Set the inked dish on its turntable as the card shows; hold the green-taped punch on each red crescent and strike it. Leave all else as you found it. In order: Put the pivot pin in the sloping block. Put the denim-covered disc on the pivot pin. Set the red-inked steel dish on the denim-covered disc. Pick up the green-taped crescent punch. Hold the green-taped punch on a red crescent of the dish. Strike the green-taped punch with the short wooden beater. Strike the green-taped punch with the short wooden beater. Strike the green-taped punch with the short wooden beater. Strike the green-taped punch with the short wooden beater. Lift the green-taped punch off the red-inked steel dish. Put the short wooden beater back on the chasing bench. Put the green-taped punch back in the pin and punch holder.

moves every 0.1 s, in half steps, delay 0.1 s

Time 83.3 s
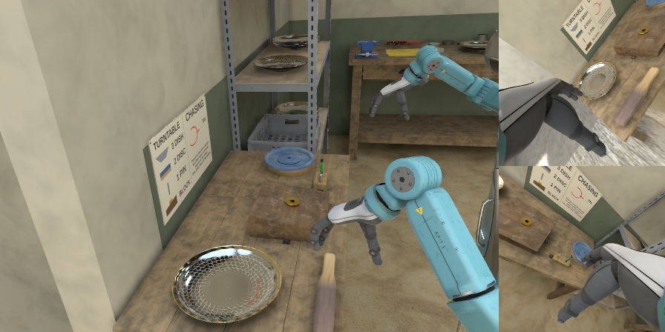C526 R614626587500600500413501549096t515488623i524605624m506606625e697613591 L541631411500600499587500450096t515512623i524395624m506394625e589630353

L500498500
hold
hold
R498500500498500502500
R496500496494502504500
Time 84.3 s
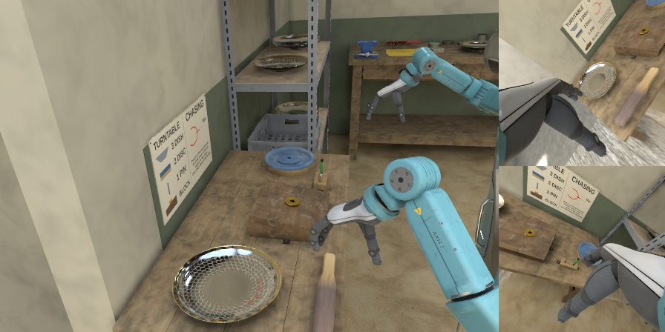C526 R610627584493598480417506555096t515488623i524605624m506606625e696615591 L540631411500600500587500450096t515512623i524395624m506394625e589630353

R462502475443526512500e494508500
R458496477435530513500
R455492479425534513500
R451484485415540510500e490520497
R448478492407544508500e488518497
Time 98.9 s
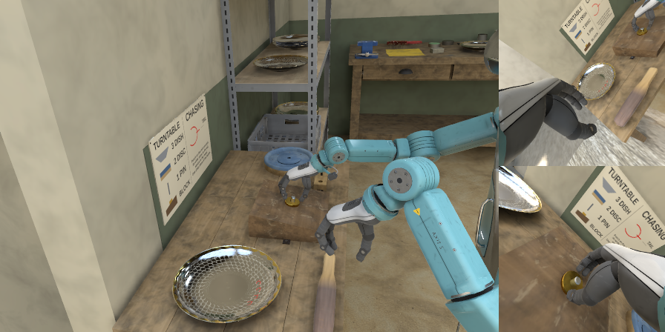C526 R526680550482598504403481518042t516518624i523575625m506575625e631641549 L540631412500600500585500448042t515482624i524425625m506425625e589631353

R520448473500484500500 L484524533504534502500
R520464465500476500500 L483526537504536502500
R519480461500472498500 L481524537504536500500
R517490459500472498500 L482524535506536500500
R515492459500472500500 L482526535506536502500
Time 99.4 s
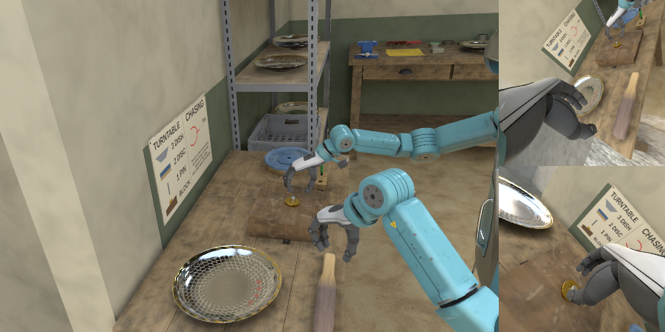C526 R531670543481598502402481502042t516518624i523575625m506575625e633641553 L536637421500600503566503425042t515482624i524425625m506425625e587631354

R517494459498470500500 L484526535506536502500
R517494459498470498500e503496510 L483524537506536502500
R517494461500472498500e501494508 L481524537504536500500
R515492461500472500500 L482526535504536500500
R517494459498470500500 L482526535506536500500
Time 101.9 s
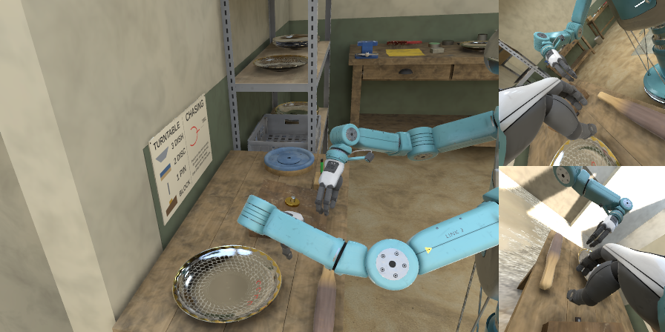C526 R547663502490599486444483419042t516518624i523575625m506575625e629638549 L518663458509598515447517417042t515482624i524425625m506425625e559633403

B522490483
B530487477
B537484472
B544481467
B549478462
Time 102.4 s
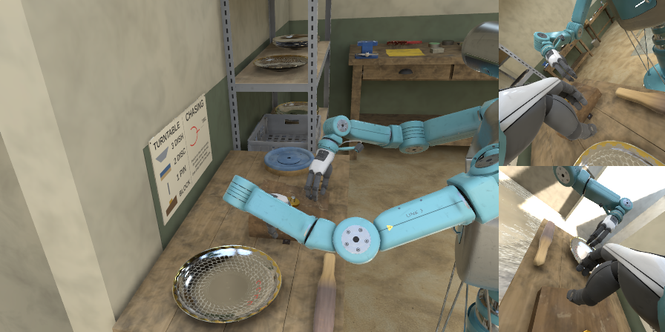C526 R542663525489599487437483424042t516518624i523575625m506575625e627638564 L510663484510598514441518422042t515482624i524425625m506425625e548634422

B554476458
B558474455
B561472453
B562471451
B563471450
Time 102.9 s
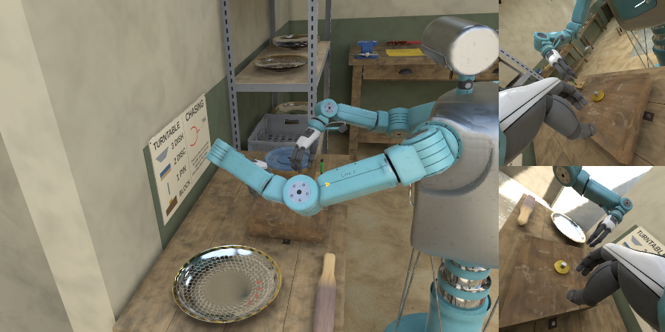C526 R537663575487598489426483436042t516518624i523575625m506575625e627638597 L498663540513598512428518433042t515482624i524425625m506425625e526633471

B563471451
B561471453
B558473454
B555475457
B551477460
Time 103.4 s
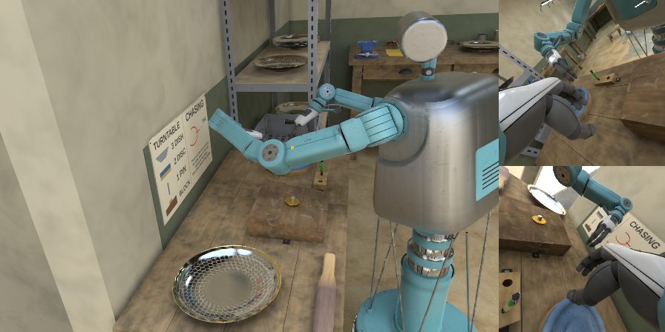C526 R542663630485598491415483450042t516518624i523575625m506575625e635638635 L497663602515598509417517447042t515482624i524425625m506425625e512633529

B545480465
B539483470
B532486475
B525489481
B517493487
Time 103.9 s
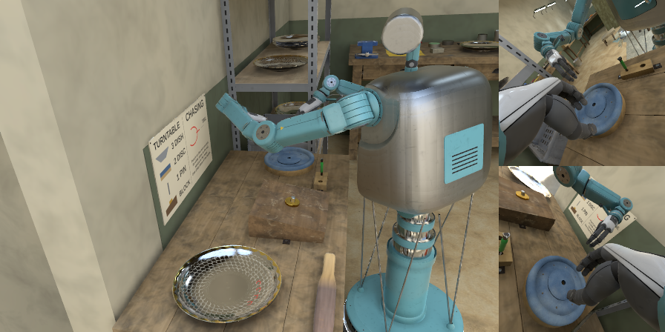C526 R550663664484598493410483460042t516518624i523575625m506575625e643638660 L502663642516598507411517457042t515482624i524425625m506425625e508633571

B508497493
hold
hold
hold
hold
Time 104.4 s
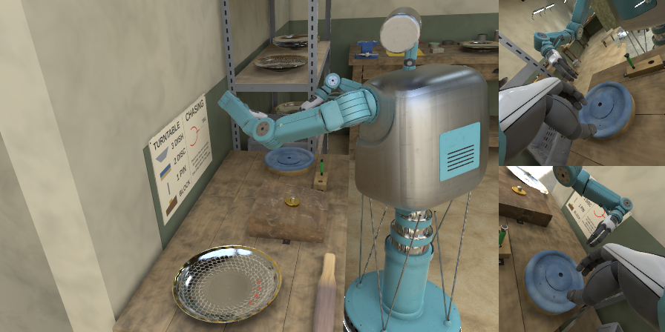C526 R551663668484598493409483462042t516518624i523575625m506575625e646638665 L503663647516598507411517458042t515482624i524425625m506425625e508633579

hold
hold
R504526498 L504526500
R510556499 L508556501
R514584497500502500500 L512584501500502500500
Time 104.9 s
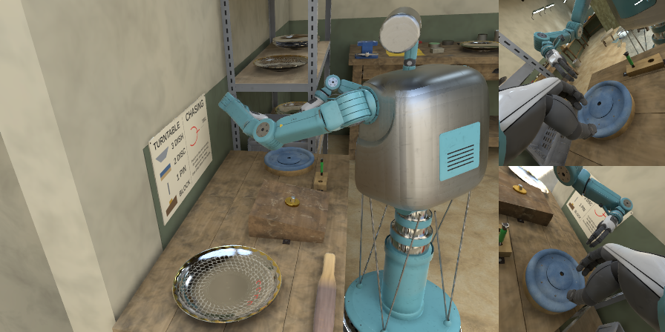C526 R552667668484598493409483462042t516518624i523575625m506575625e646639665 L504667647516598507411517458042t515482624i524425625m506425625e509634579

R516594497 L514594501
R514582497500502500500 L512584501
R510558499 L510560501
R506530498 L504530498
hold
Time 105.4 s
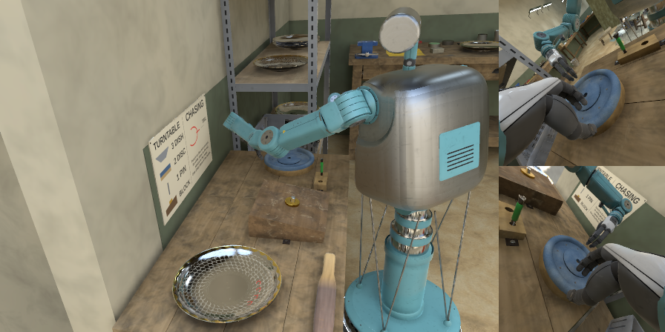C526 R555686668484598493409483463042t516518624i523575625m506575625e650649660 L507686647516598507410518459042t515482624i524425625m506425625e513642578

L500500500
R500500500
R500504500 L500504500
R500518500 L500518500500502500500
R500534500 L500534500
R500540500 L500540502
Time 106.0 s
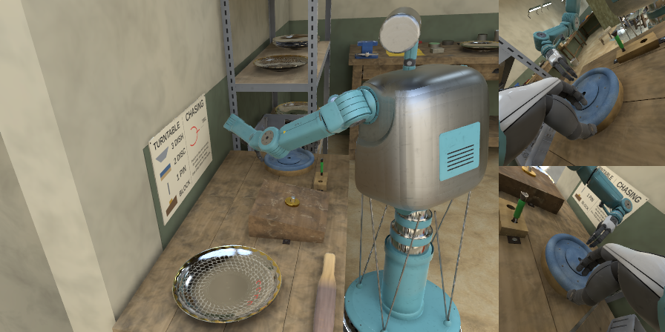C526 R555688668484598494409483463042t516518624i523575625m506575625e651650660 L507688647516598507410517460042t515482624i524425625m506425625e513642579

R498536502 L500536502
R500520500 L500520500
R500506500 L500506500
hold
hold
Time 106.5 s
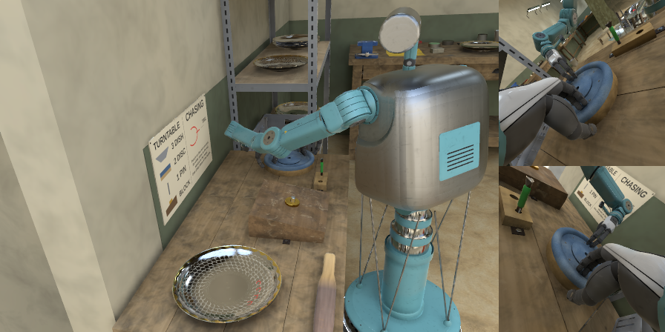C526 R555695668484598493409483463042t516518624i523575625m506575625e650652658 L507695648516598507410518460042t515482624i524425625m506425625e515643581

Rt500503500i500497500m500498500 Lt500497500i500502500m500503500
Rt500505500i500495500m500495500 L500500500t500495500i500504500m500505500
Ri500495500 Li500504500
Rt499504500i500495500m500495500 Lt500496500i500504500m500505500
Rt499504500i500495500m500495500 Lt500496500i500504500m500505500
Ri500495500m500495500 Li500504500m500505500
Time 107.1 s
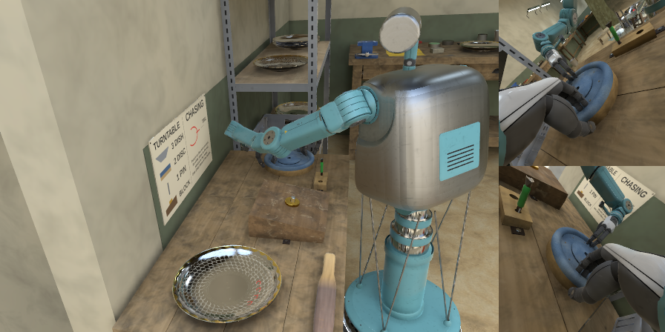C526 R555695668484598493409483463031t515524624i523569626m506570625e650652658 L507695648516598508410518460032t515476624i524430625m506429626e515643581

Rt500504500i500494500m501500500 Lt500496500i500504500m500506500
Rt500504500i500500499m500501500 Lt500496500i500504500m500506499
Rt500504500i500501500 Lt500496500i500504500m500507499
Rt500504500 Lt500496500i500502500m500506499
Rt500504500 Lt500496500i500499500m500506500
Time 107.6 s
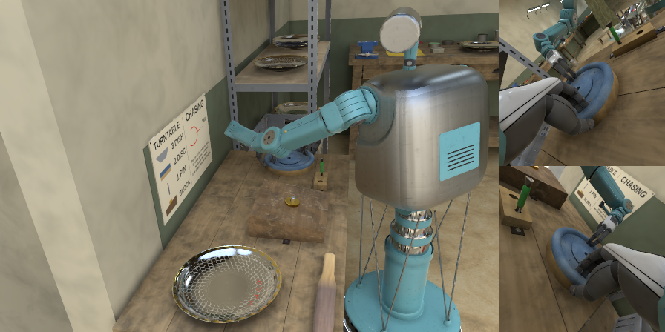C526 R555695668484598493409483463024t515529624i524568626m506569626e650652658 L507694648516598508410518460022t516471624i524435626m507434625e515643581

Rt500504500 Lt500496500i500499500m500506500
Rt500504500 Lt499501500
Rt500504500 Lm500505499
Rt500504500 Lt501486496i499507498m499508496
Rt500505499i500494499m500496499 Lt503473490i498513496m499514493
Rt502518493i499488496m500490496 Lt504465484i498518494m498519491
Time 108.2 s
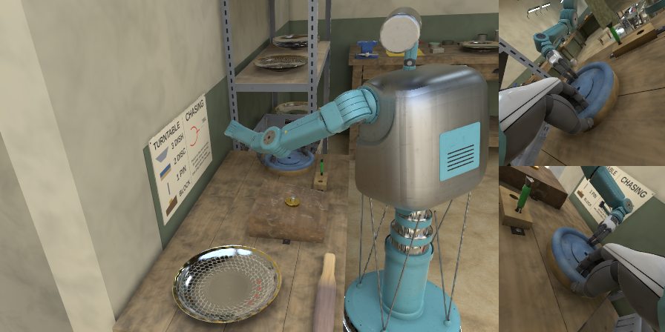C526 R555695668484598493409483463019t515534625i524568626m506570626e650652658 L507694648516598508410518460017t515468624i524436625m507436626e515643581

Rt504529486i498482494m499484494
Rt504532483i497481493m499483493
Rt504532483
Rt504532484i497481493
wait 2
R500480500 L498484500
R500456500 L498460500
R500428502 L498428500
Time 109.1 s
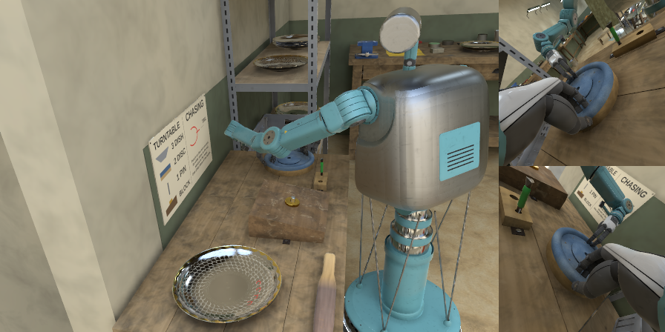C526 R555694668484598493409483463015t515536624i524566625m506567625e650651658 L507694648516598507410518460015t515466624i524436625m505437626e515643581

R502410500 L500410500
R500402500 L500404500
R500408500 L500406500
R500424500 L498424500
R502446500 L500448500
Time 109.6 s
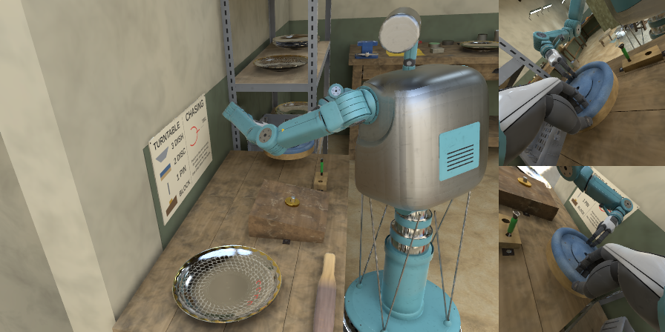C526 R555672668484599494409483463015t515536624i524566625m506567625e650644663 L507672648516598507410517460015t515467624i524436625m505437626e511639578

R502472500e501484510 L500474500
hold
hold
hold
B496501504
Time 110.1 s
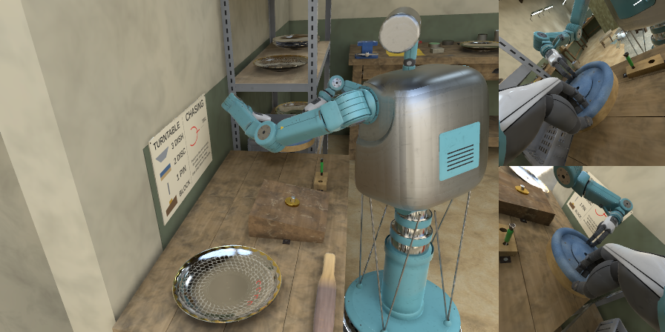C526 R555665668484599494409483463015t515536624i524566625m506567625e650641665 L507666648516598507410518460015t515467624i524436625m505437626e510637579

B487503514
L498496496 B474505528
Lt504468485 B460506542
Li497517493 B449507553
B443508560
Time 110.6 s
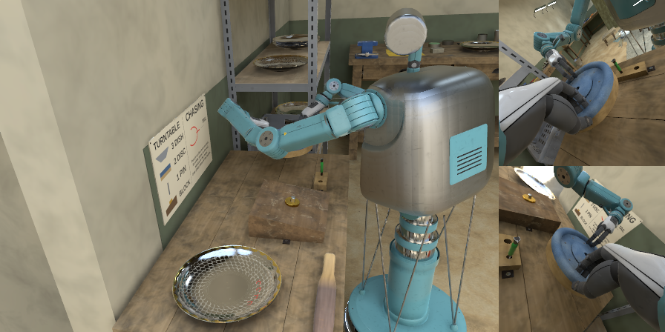C526 R550666652485599492412483456015t515536624i524566625m506567625e645641656 L503666628516598508413518453015t515467624i524436625m505437626e512636559

B440509563
B441509562
B446508558
B454507549
B465505538
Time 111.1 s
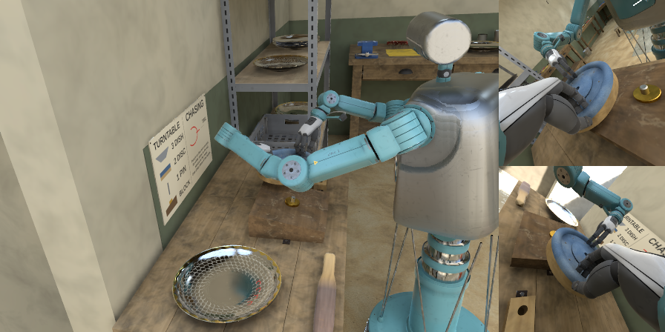C526 R543665600487599489424483437015t515536624i524566625m506567625e634641627 L503666566513598512426518435015t514467624i523436625m504437626e527637502

B477504524
B491502510
hold
hold
hold
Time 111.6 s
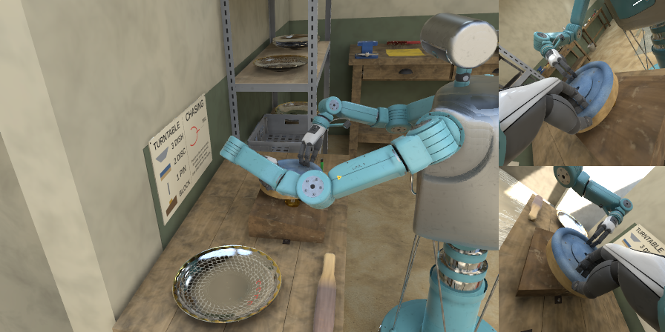C526 R544665583488599488429483431015t515536624i524566625m506567625e633641616 L507666546512598513432518429015t514467624i523436625m504437626e536637483

hold
hold
hold
R508498478502500506500 L508494478502500506500
R513500453503500514500 L515488451503500514500
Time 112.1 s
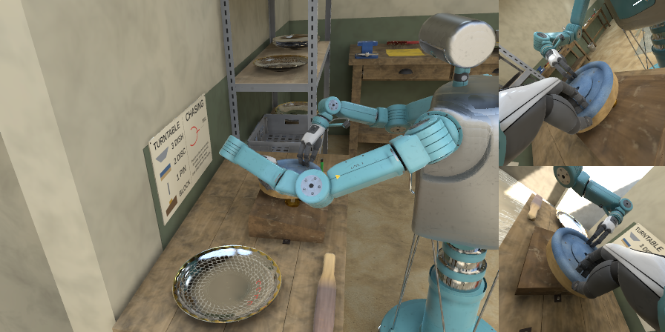C526 R544665583488599488429483432015t515536624i524566625m506567625e633641616 L506666546512598513432518429015t514467624i523436625m504437626e535637483

R519510429504500522500 L521488425504498522500
R522520421506498525500 L522492419506498525500
R514528445505498518500 L514510445505500516500
R504530476 L504524476
R498522498 L498520496
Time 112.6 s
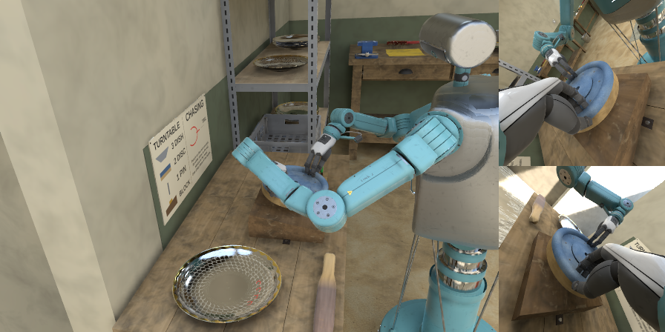C526 R547669568472596492433474430015t515536624i524566625m506567625e639651614 L510665531495598517430509429015t514467624i523437625m504437626e540642462

hold
L500498498
hold
R500500502 L500500500500500502500
R498512502498500502500 L500508500498500502500
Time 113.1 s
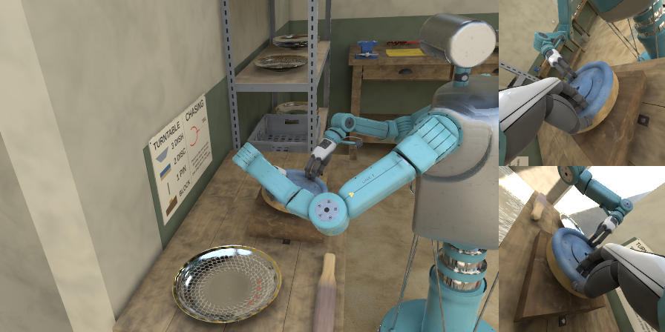C526 R547672567471595492433474430015t515536624i524566625m506567625e639652613 L510668530495598517430509429015t514467624i523436625m504437626e541642462

R498522502496500504500 L498516500498498504500
R498528504 L496522502
R496528504 L496526502t503468485i497518494m501517492
R496528502 L496526502
R498524500 L496524500498500500500
